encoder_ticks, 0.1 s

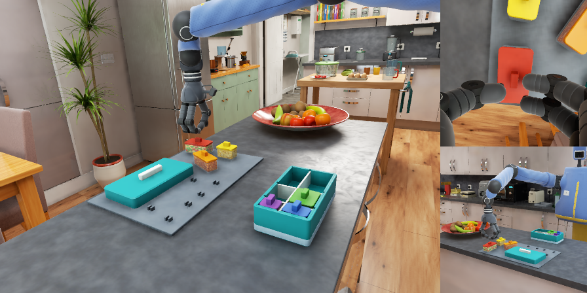R joints 104 5 -122 53 -74 29 31, 998 -36 89, -1 0 -100, -30 95 0, 17, tips 0 -21 158, 15 19 160, -15 19 160. Torso joints 712. Base. Camera 212 581 387, 69 -63 -34, -69 -72 -6
3235,2102,663,2652,1209,2383,2403,17,0,-21,158,15,19,160,-15,19,160,712,0,0,2048

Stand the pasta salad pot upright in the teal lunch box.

3232,2103,665,2657,1215,2372,2407,18,0,-21,158,15,19,160,-15,19,160,712,0,0,2048
